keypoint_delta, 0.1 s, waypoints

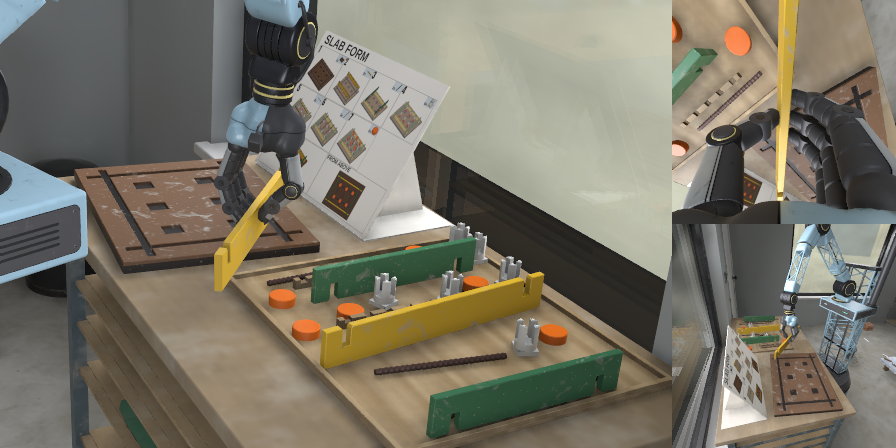R -83 640 1571, -10 99 1, -98 -10 20, 5, tips 0 -16 175, 30 12 178, 0 13 178, -30 13 178. Camera 1556, 2 39 92, 100 -6 0

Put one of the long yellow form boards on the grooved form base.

R478502519493500503503501498t500533480i500482492m500482492r500482492
